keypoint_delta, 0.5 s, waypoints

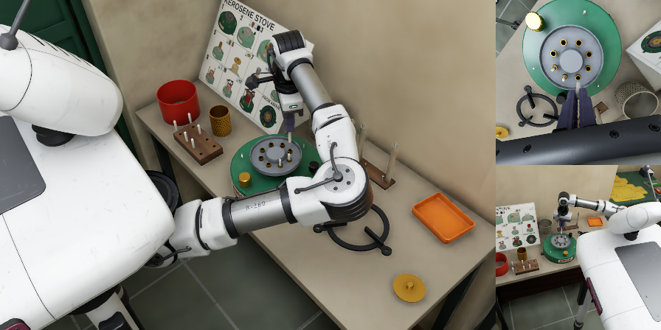R 42 780 855, 0 100 1, -12 0 99, 5. Base. Camera 1773, -6 73 68, 100 8 0

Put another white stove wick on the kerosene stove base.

R500529499500499495499499504 B500500500
